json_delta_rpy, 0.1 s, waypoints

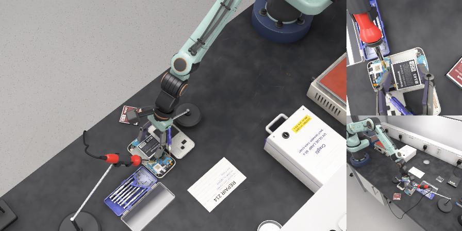R 555 52 29, 41 0 -91, 1 -100 0, 50. Camera 884 496 1125, -34 -37 -87, -73 68 -1

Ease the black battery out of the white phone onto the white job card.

{"arm": {"position": {"x": 4.7, "y": -1.3, "z": 18.6}, "rotation": {"roll": -0.2, "pitch": 0.0, "yaw": -0.4}, "grip": 0.50}}
